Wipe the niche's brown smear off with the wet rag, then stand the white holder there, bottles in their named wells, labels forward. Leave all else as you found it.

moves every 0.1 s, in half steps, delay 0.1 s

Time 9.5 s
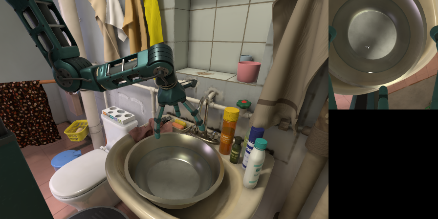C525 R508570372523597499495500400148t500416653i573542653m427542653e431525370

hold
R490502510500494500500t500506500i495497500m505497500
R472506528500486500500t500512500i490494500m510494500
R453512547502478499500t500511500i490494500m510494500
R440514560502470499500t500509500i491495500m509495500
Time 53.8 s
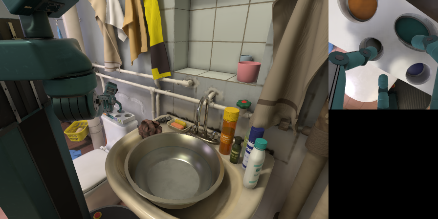C525 R397632527501598520575513436067t500480652i549528652m459524652e420578439

R500530500
R500518500
hold
hold
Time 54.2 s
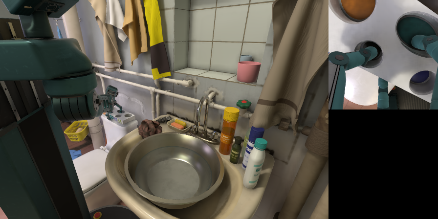C525 R397637527501598521575513436067t500480652i549528652m459524652e420578439

hold
Ri491495500m510494500
Ri487492500m510494501
Ri487493500m510494501
Ri488493500m510494500
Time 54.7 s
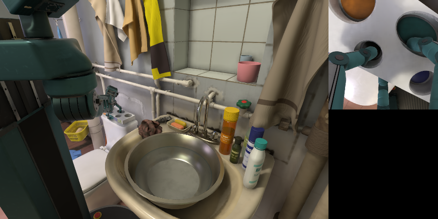C525 R397637527501598521575513436055t500480652i542524653m466520653e420578439

Ri487493499m511494499
Rm512493498
Ri487493498m511494498
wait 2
R497482499
R496462498
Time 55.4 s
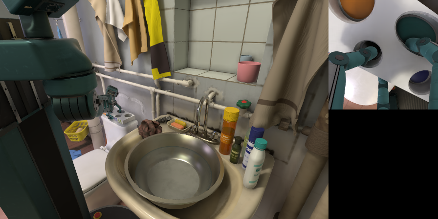C525 R397637527500598520575513436053t500480652i541524653m468519654e420578439

R494442490498500497500
R490432474497500495500
R485442449
R482464425
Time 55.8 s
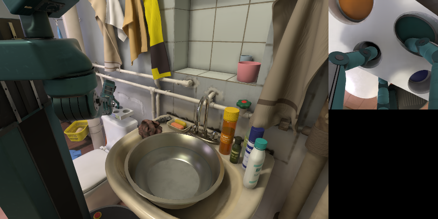C525 R395626523502598519576511436053t500480652i540523653m467519655e419581437

R480478408499500498500
R476478398
R475480397
R477482400
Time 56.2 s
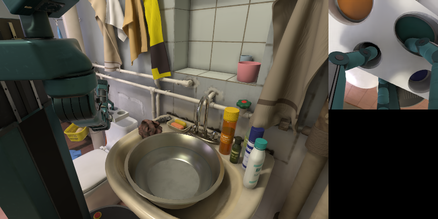C525 R390621504502598520576511436053t500480652i540523654m467519655e416597427

R482484416
R485486437
R491492464
R496496484
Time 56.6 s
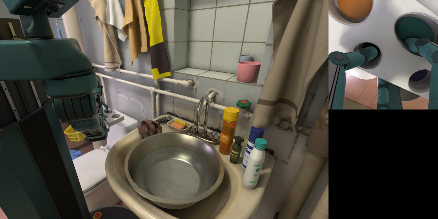C525 R387618487502598519576511435053t500480652i540523654m467519655e414606417

hold
hold
R500496500499500498500
R500494500
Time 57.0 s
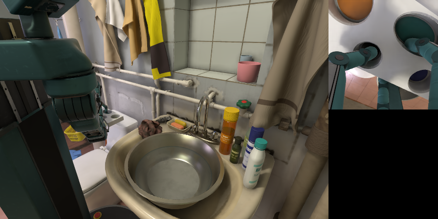C525 R387618487503598519576510435053t500480652i540523654m467519655e414606417

R500486500e498488501
R500478500e500480500
R500470500e500470500
R501464497e500466500
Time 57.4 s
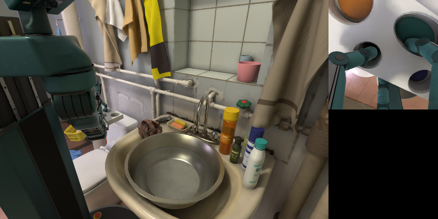C525 R387615487503598518576510435053t500480652i540523654m467519655e413604417

R501456497e500460500
R500450500e499456503
R500446500e499452505
R499450498e499454503
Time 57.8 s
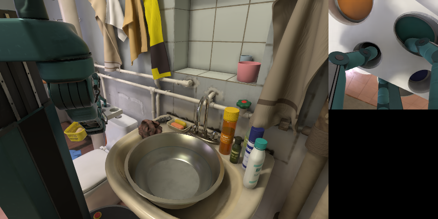C525 R387606487503598519576510435053t500480652i540523654m467519655e413596418

R499452498e500456500
R500456500e500456500
R502456499e500456500
R502454499e500456500
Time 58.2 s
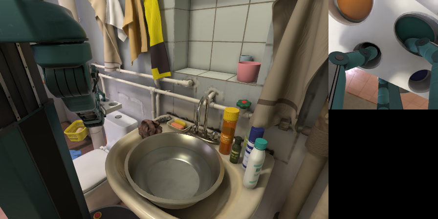C525 R387596487503598518576510435053t500480652i540523654m467519655e413586418

R500454500e500456500
R500452500e498456501
R499454498e500458500
R499454498e498456501
